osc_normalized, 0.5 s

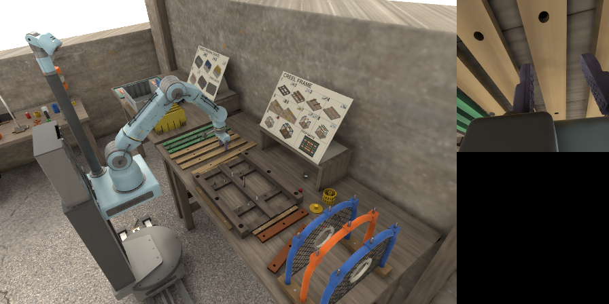R 605 -12 41, 0 0 -100, 0 -100 0, 49. Base. Camera -2 -1177 950, 39 70 -60, 84 -53 -8

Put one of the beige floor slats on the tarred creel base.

[0.015, 0.011, -0.143, 0.009, 0.011, -0.014, -0.36, 0.000, 0.000, 0.000]
